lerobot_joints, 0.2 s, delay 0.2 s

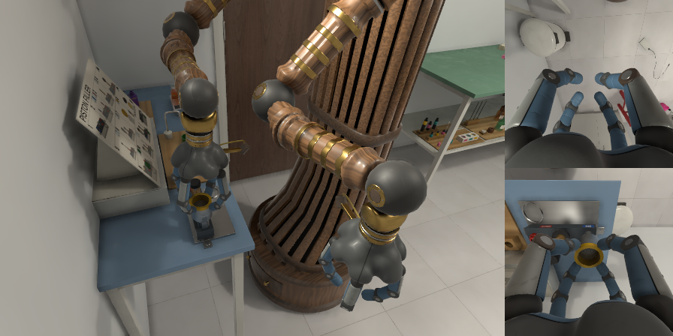R joints 4 55 -85 85 50 -90 45, 593 175 937, 8 1 -100, 83 56 7, 52, tips 0 -35 178, 35 0 179, -1 36 178, -36 0 179. L joints -27 42 99 115 -43 -104 -56, 416 546 924, -2 -2 -100, -86 -50 2, 40, tips 0 30 179, 30 0 179, 0 -30 179, -30 0 179. Torso joints 510. Base. Camera 775 732 1514, -40 -66 -63, -86 51 2
{"right_j1.pos": 4.4, "right_j2.pos": 55.4, "right_j3.pos": -85.3, "right_j4.pos": 85.1, "right_j5.pos": 50.5, "right_j6.pos": -89.7, "right_j7.pos": 45.0, "right_grip.pos": 27, "right_thumb_x.pos": 0.0, "right_thumb_y.pos": -35.5, "right_thumb_z.pos": 178.5, "right_index_x.pos": 35.4, "right_index_y.pos": 0.0, "right_index_z.pos": 178.9, "right_middle_x.pos": -0.5, "right_middle_y.pos": 36.4, "right_middle_z.pos": 178.0, "right_ring_x.pos": -36.2, "right_ring_y.pos": -0.4, "right_ring_z.pos": 178.7, "left_j1.pos": -27.4, "left_j2.pos": 41.5, "left_j3.pos": 99.1, "left_j4.pos": 114.7, "left_j5.pos": -42.7, "left_j6.pos": -103.6, "left_j7.pos": -55.7, "left_grip.pos": 20, "left_thumb_x.pos": 0.0, "left_thumb_y.pos": 29.7, "left_thumb_z.pos": 178.9, "left_index_x.pos": 29.6, "left_index_y.pos": 0.1, "left_index_z.pos": 178.5, "left_middle_x.pos": 0.0, "left_middle_y.pos": -29.6, "left_middle_z.pos": 178.5, "left_ring_x.pos": -29.7, "left_ring_y.pos": 0.1, "left_ring_z.pos": 178.5, "t1.pos": 510.5, "forward.pos": 0.0, "left.pos": 0.0, "turn_left.pos": 0.0}

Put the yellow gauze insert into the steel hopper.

{"right_j1.pos": 4.6, "right_j2.pos": 56.0, "right_j3.pos": -84.5, "right_j4.pos": 86.5, "right_j5.pos": 51.0, "right_j6.pos": -91.2, "right_j7.pos": 45.4, "right_grip.pos": 34, "right_thumb_x.pos": 0.0, "right_thumb_y.pos": -43.4, "right_thumb_z.pos": 178.6, "right_index_x.pos": 44.3, "right_index_y.pos": 0.2, "right_index_z.pos": 178.7, "right_middle_x.pos": -0.4, "right_middle_y.pos": 44.8, "right_middle_z.pos": 178.4, "right_ring_x.pos": -44.4, "right_ring_y.pos": -0.3, "right_ring_z.pos": 179.0, "left_j1.pos": -27.4, "left_j2.pos": 41.5, "left_j3.pos": 99.2, "left_j4.pos": 114.8, "left_j5.pos": -42.7, "left_j6.pos": -103.6, "left_j7.pos": -55.7, "left_grip.pos": 21, "left_thumb_x.pos": 0.0, "left_thumb_y.pos": 30.0, "left_thumb_z.pos": 179.0, "left_index_x.pos": 30.0, "left_index_y.pos": 0.0, "left_index_z.pos": 178.7, "left_middle_x.pos": 0.0, "left_middle_y.pos": -29.9, "left_middle_z.pos": 178.7, "left_ring_x.pos": -30.0, "left_ring_y.pos": 0.0, "left_ring_z.pos": 178.7, "t1.pos": 510.6, "forward.pos": -0.1, "left.pos": 0.1, "turn_left.pos": 0.0}
